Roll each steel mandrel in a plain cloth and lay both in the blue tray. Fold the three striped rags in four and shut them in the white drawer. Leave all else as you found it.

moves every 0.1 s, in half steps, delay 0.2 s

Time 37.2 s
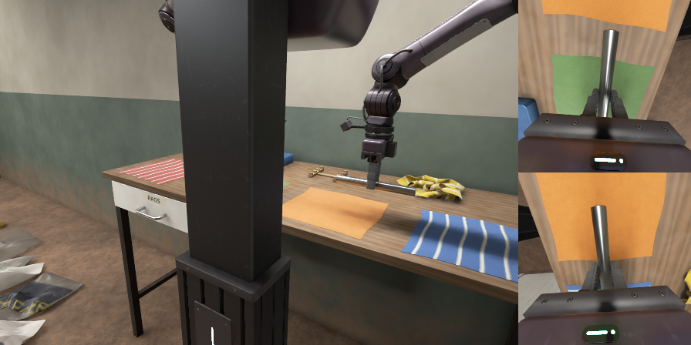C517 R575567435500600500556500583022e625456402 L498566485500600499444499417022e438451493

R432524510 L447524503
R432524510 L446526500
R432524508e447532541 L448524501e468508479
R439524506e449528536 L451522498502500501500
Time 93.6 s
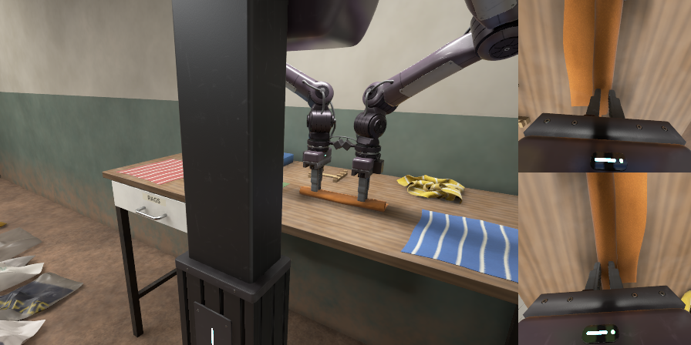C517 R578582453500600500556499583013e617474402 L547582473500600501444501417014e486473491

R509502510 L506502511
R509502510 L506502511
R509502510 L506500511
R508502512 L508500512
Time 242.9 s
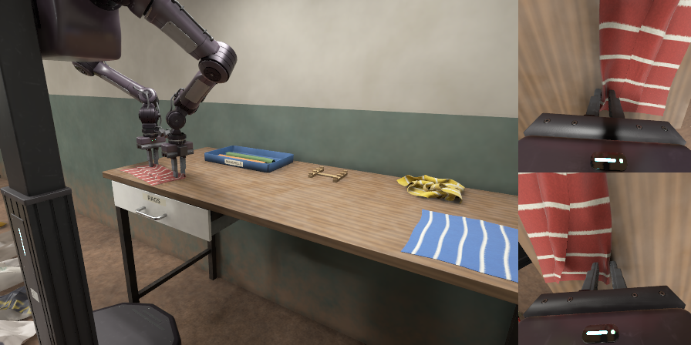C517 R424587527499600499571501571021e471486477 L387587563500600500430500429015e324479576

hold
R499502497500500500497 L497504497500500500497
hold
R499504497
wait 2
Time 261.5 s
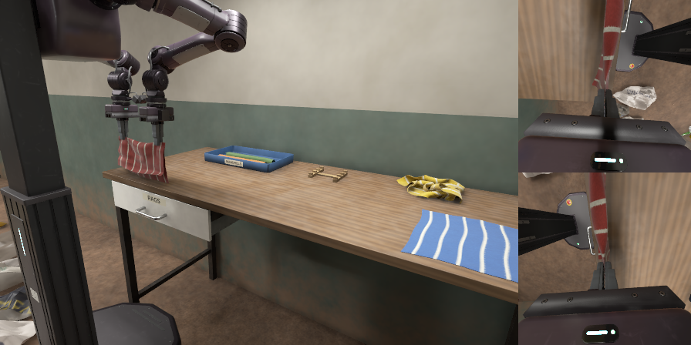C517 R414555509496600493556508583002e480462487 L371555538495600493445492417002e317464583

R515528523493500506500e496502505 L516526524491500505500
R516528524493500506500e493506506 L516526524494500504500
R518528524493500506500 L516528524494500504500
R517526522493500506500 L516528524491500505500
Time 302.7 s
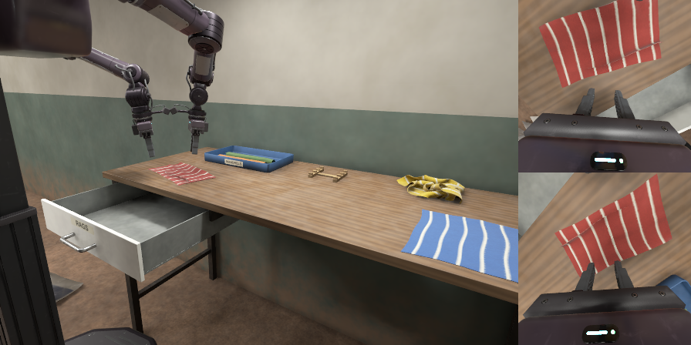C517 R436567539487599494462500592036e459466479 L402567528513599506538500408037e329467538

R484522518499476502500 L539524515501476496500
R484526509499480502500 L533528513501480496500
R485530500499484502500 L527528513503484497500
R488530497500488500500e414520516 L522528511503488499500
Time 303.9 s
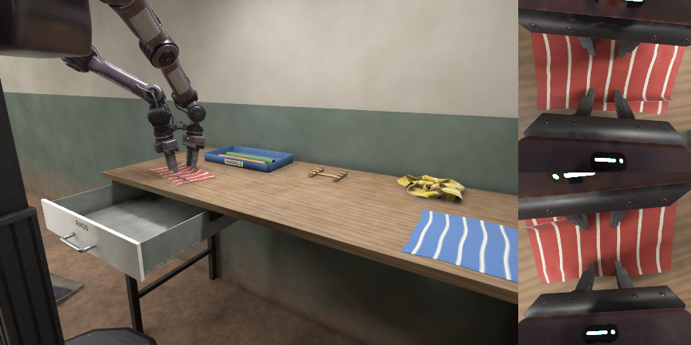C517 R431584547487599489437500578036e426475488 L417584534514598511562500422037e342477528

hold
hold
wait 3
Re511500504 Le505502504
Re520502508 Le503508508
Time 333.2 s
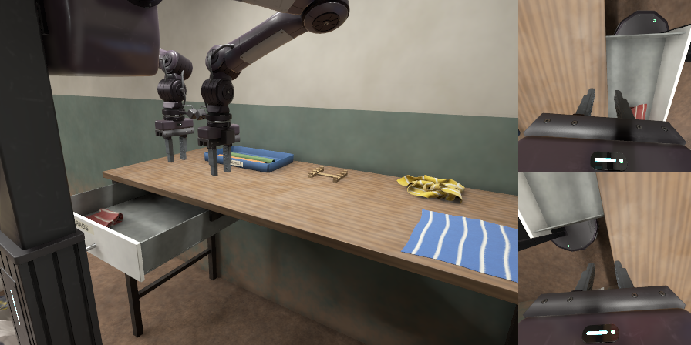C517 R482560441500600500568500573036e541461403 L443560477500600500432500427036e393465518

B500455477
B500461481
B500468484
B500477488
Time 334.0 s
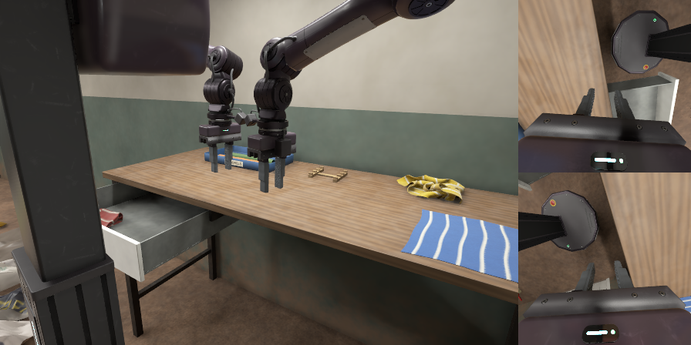C517 R510560414500600500576500565036e561461373 L475560454500600501424500435036e426465502

B519482486
B527474480
B533467474
B538462470
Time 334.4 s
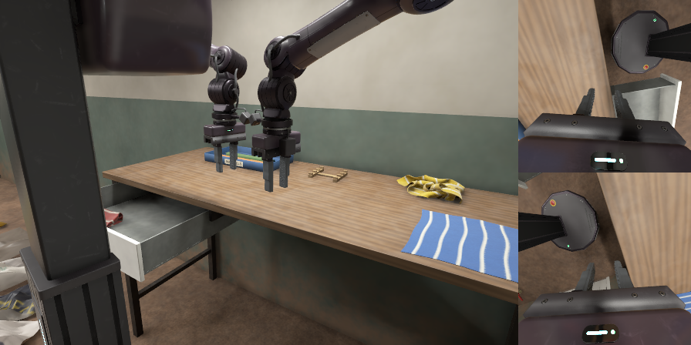C517 R516560413501600500578499563036e571461368 L483560454501600500422501437036e442465502

L499498497 B542458467
B544457466
B545456465
B544456465
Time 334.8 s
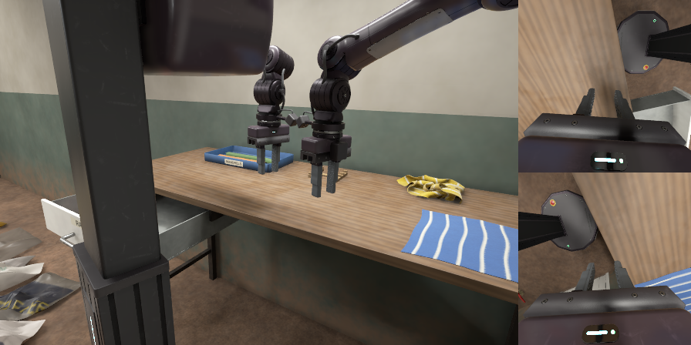C517 R546560405500600500583500555036e595461355 L517560448500600500417500445036e479465502

B543458466
B539462469
B535466473
B529471478
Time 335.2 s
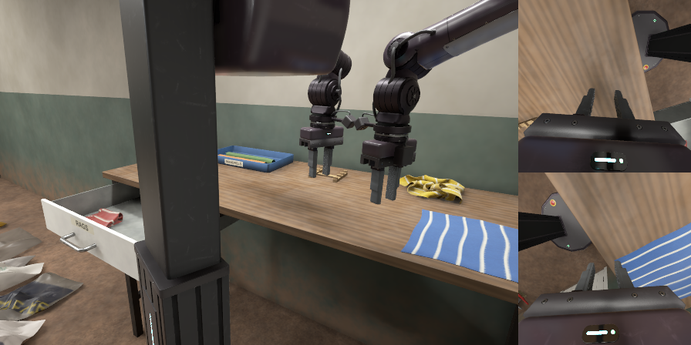C517 R575560393500600500589500546036e618461339 L551560440500600500411500454036e518465497

B522479483
B514487489
B507494495
hold
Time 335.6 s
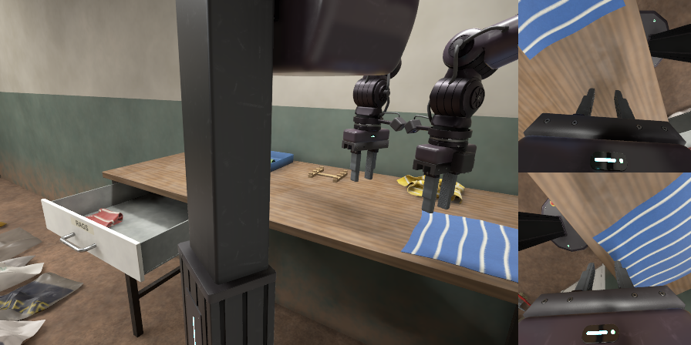C517 R593560384500600500591500541036e630461330 L571560432500600500409500460036e539465493

hold
hold
hold
hold
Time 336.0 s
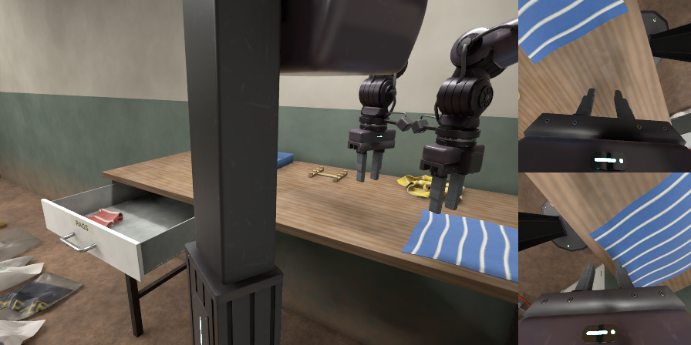C517 R592560385501600500591500540036e631461329 L571560433500600500408500460036e539465492

R512502498500498500500 L507500494500498500500
R520502499500494500500 L512502492500494500500
R535504499500488500500 L521506489500488500500e525494486
R552506499500486500500 L530508484500486500500e539484477
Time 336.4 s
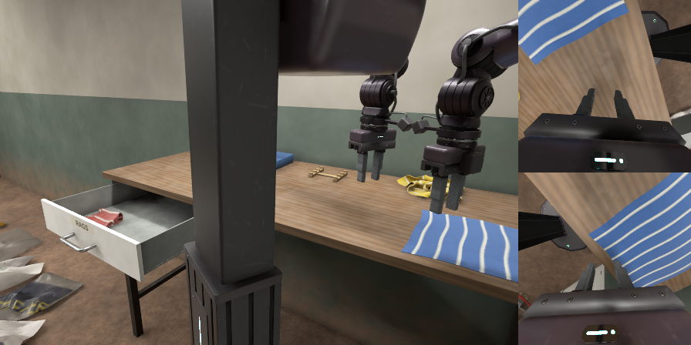C517 R595561384500600500591500541036e631460328 L573560432500600500409500459036e541466492

R563510499500484500500 L539508479500484500500
R567510499500482500500 L541510478500482500500
R569510499500480500500 L543510478501480498500
R568510501500480500500 L540510481501482498500
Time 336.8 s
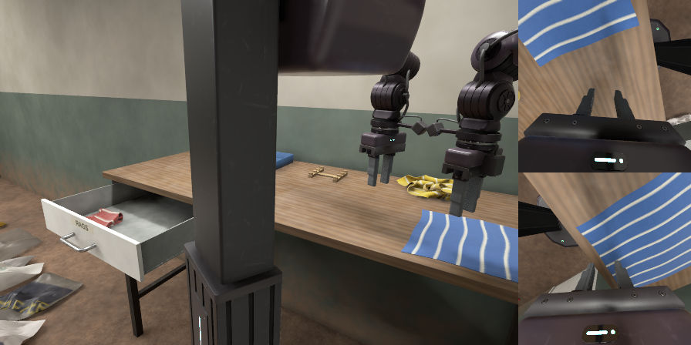C517 R607563384500600500586500551036e631458324 L581562428500600500414500449036e548465486

R566508502501482498500 L540510481500482500500
R564508502503482499500e500490504 L540510479500482500500
R566510500500482500500 L540510479500480500500
R568510501500482500500 L540510479500480500500
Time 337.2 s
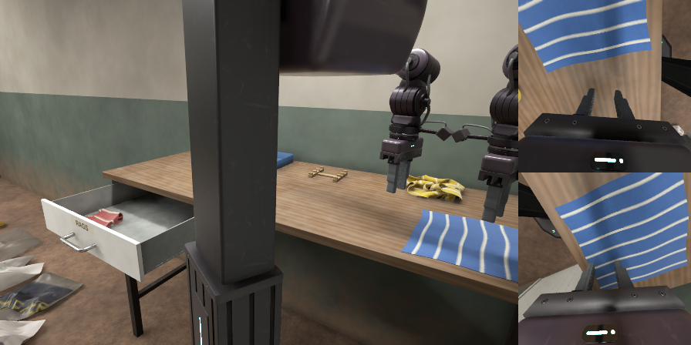C517 R622565385500600500577500563036e631457322 L590565424500600500423500437036e555468480

R566510500500482500500 L540508481501482498500
R566508500501480498500 L540508481501482498500
R562508501501482498500 L538510480498482499500
R556506500500484500500 L534508483498484499500
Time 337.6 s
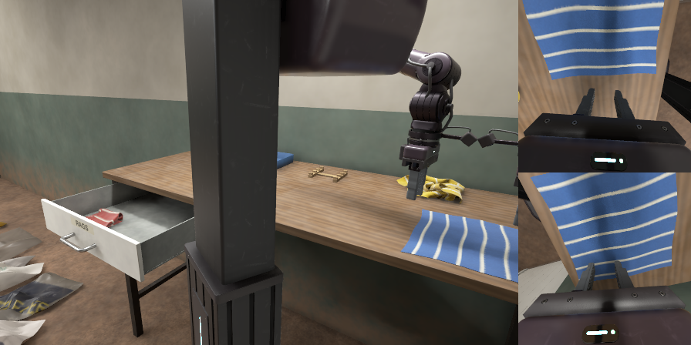C517 R638568385499600500568500574036e631456324 L600567419500600501433500426036e560471473

R540506501500488500500 L526506489501488498500
R525502501501492498500 L516502493501494498500
R511500500 L503500497
L498498499500498500500
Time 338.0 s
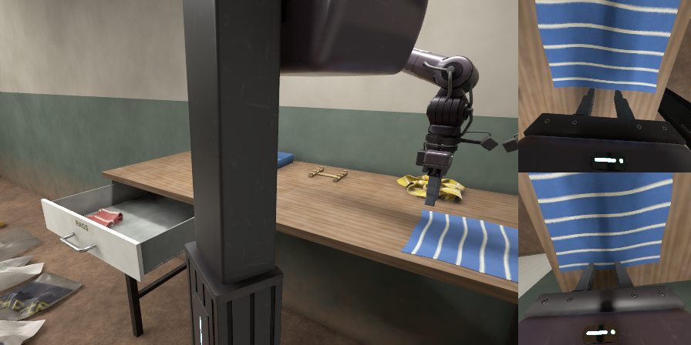C517 R649569385499600500559500581036e631457327 L607569416500600500441500419036e563472467

hold
R496498500
hold
hold
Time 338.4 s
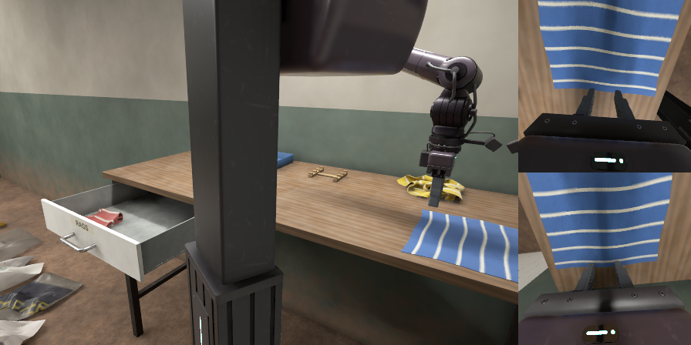C517 R650569385500600500558500581036e631457327 L608569416499600500442500419036e563472467

R495498502
R494498504 L494498504
hold
hold
hold
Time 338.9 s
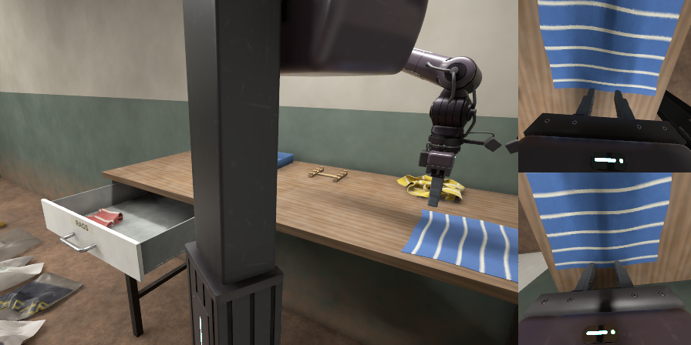C517 R650569386500600500558500581036e631457327 L607569416499600500442500419036e563472468

R498504499 L499506497
R498510499 L501514496
R496522500 L504522495
R496530500 L505530493499500497500e507510483
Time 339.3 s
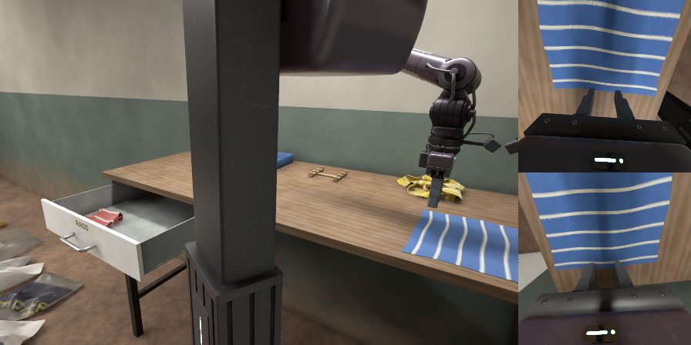C517 R650570386500600500558500581036e631457327 L608570416499600500442500419036e563473467

R496534500498498499500 L506536491
R497534501 L505536493
R497532501e496518520 L502532494
R497528501e498514523 L501528496
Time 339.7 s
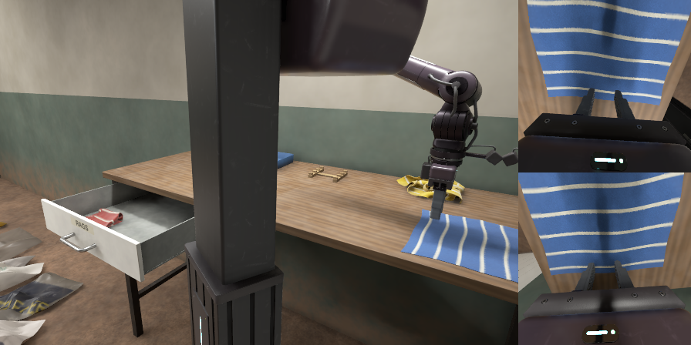C517 R650578386500600499558500582036e631462330 L610578414500600500442500419036e564476463

R496522499500500500500 L500524500
R497518501 L497520501
R498514499 L497514501
R496508499 L496508500
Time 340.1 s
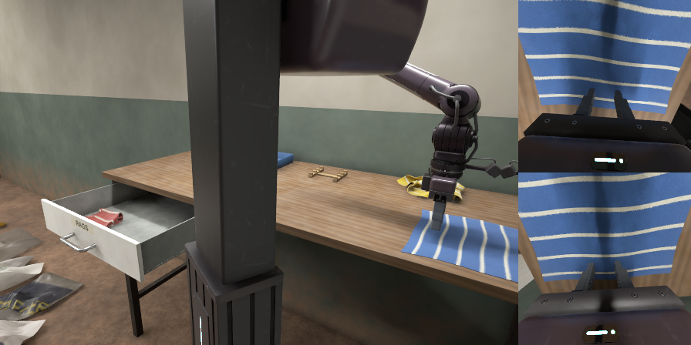C517 R650584386500600500558500582036e630465333 L610584414500600500442500419036e564479460

R496502500
hold
R497498501 L497498501
hold
L497500501
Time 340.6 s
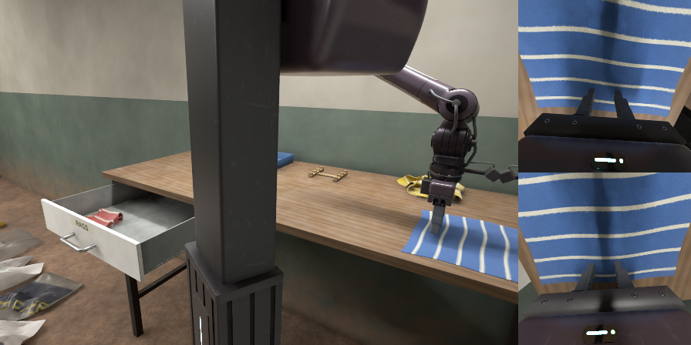C517 R650585386500600500558500582036e630465333 L610586414500600500442500419036e564480460

R497504501 L497504501
R497508501 L497506501
R496512500 L497506501500498500500
R498512499 L497504501
R498510499 L496502500
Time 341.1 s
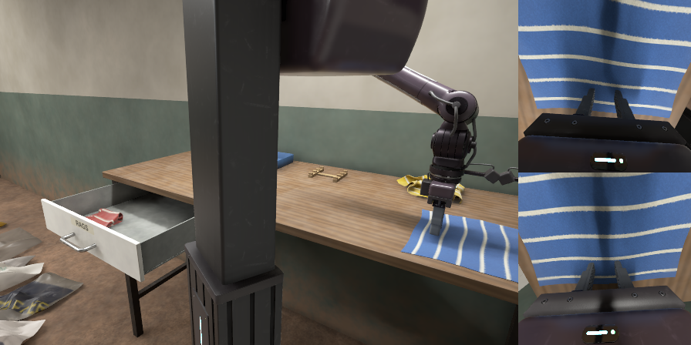C517 R650587386500600500558500582036e630467334 L610587414500600500442500418036e564481459

R496508499 L497502501
R496506499
R496504499 L499504502
hold
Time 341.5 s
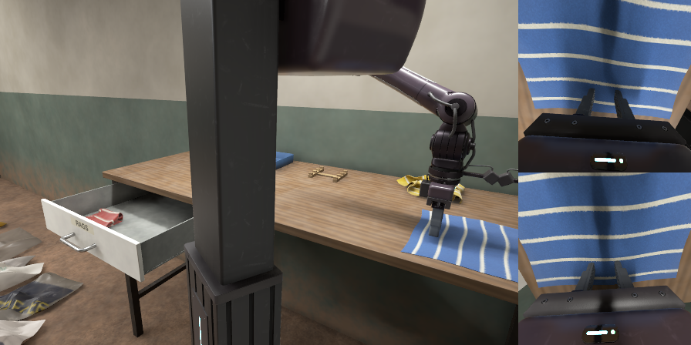C517 R650587386500600500558500582036e630467335 L610587414500600500443500418036e564481459

L499504502500500500500
R496502499
hold
L499502502
R496504499
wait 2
R496504499500500500496 L499502502500500500496
R496502499
L499504502
hold
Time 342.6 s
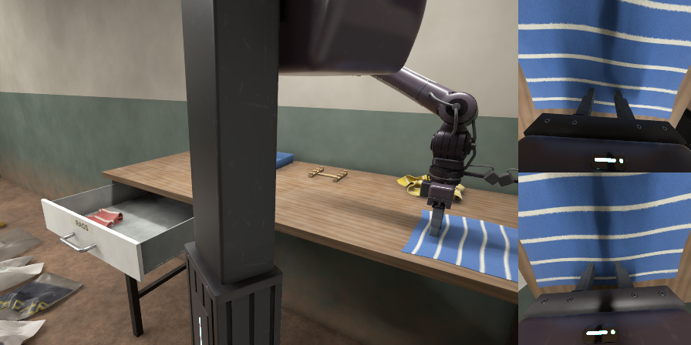C517 R650587386500600500558500582036e630467334 L610587414500600500442500418036e564481459

R496504499
L497502501
hold
hold
R496502499 L497504501
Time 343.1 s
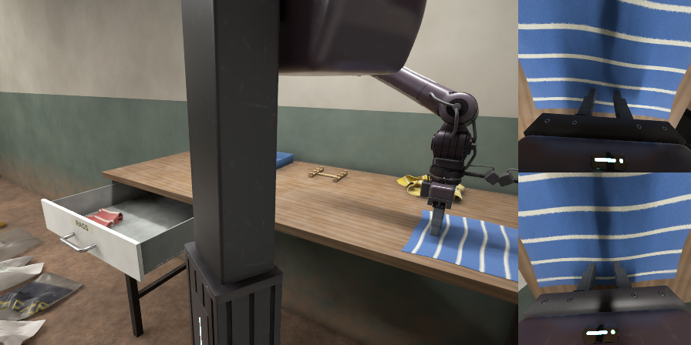C517 R650587386500600500558500582032e630467334 L610587414500600500442500418032e564481459

hold
hold
L497502501
R496504499
hold
hold
R496502499 L497504501
hold
R498504499
hold
L497502501
hold
R496502499 L497504501
hold
hold
R496504499
L497502501
hold
hold
R496502499 L497504501
hold
hold
R496504499 L497502501
hold
hold
L497504501
hold
R496502499
hold
R498504499 L497502501
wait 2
L497504501
R496502499
hold
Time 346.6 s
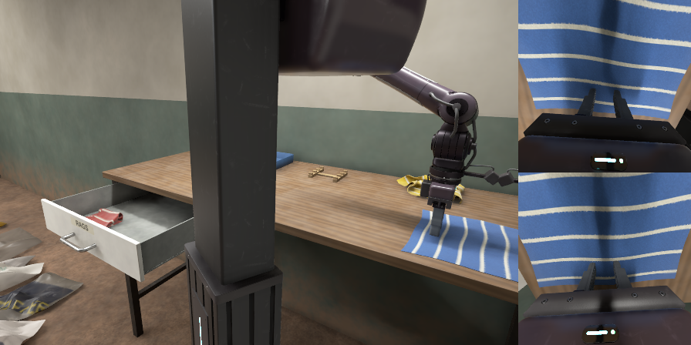C517 R650587386500600500558500582032e630467334 L610587414500600500442500418032e564481459

hold
R498504499
L497502501
hold
hold
R496502499 L497504501
R496502499500500500496 L497504501500500500495
R498504499
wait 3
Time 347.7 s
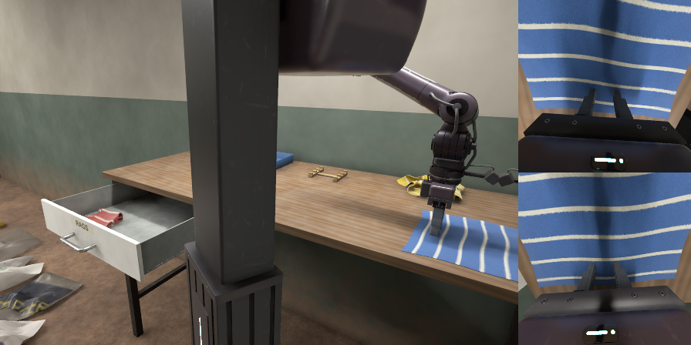C517 R650587386500600500558500582032e630467334 L610587414500600500442500418032e564481459

hold
R496504499500500500495 L497502501500500500496
hold
L497504501
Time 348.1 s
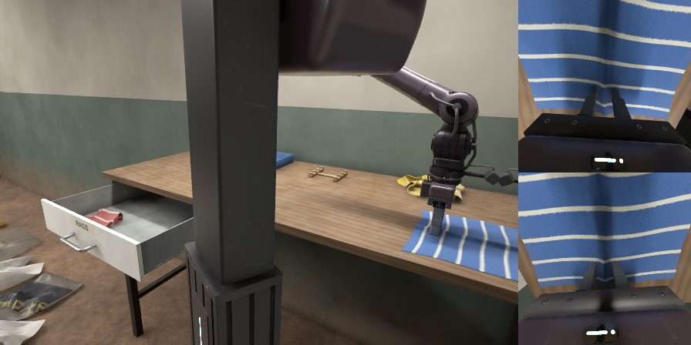C517 R650587386500600500558500582024e630467334 L610587414500600500442500418024e564481459

hold
R496502499500500500496 L496504500500500500496
hold
R498504499
hold
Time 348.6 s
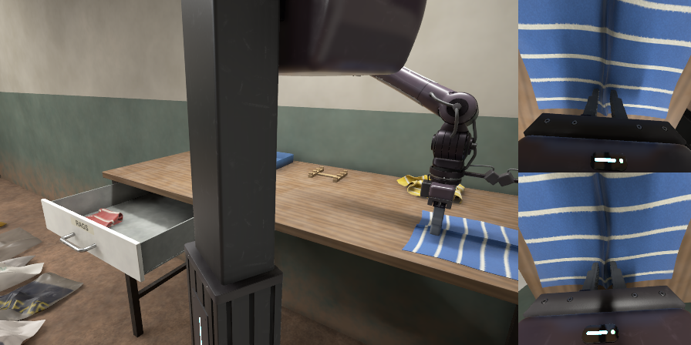C517 R650587386500600500558500582020e630467334 L610587414500600500442500418020e564481459

R496504499500500500496 L497502503500500500496
hold
L497504501
hold
